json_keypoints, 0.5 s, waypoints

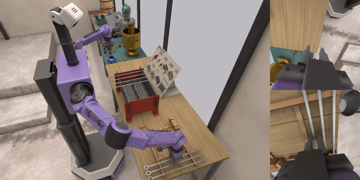R 483 -514 31, 0 0 -100, 0 -100 0, 21. L 325 473 232, 0 0 -100, -100 1 0, 35. Base. Camera 163 -889 991, 20 71 -67, 95 -30 -3
{"right": {"points": [482.6, -514.1, 150.7, 482.8, -494.0, 30.6, 482.9, -534.9, 30.7]}, "left": {"points": [324.7, 473.6, 352.3, 297.4, 473.6, 232.2, 352.1, 472.7, 232.3]}, "base": [0.0, 0.0, 0.000]}

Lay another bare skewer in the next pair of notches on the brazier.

{"right": {"points": [481.5, -513.6, 143.2, 482.0, -503.9, 23.2, 482.1, -523.9, 23.2]}, "left": {"points": [325.0, 474.0, 352.4, 297.4, 473.4, 232.4, 352.1, 473.0, 232.4]}}
